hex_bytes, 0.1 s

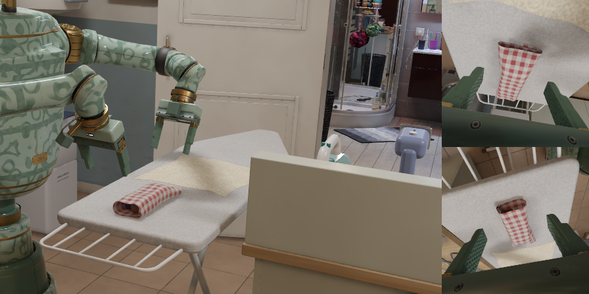R -230 418 1322, 16 91 39, -92 -1 40, 84. L -108 439 1589, -18 90 -40, 92 0 -40, 84. Base. Camera 1438, 2 26 96, 100 -6 0

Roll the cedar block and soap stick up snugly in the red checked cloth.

8008008008008008003D883F7E979E7F980D7FE3CA800800800
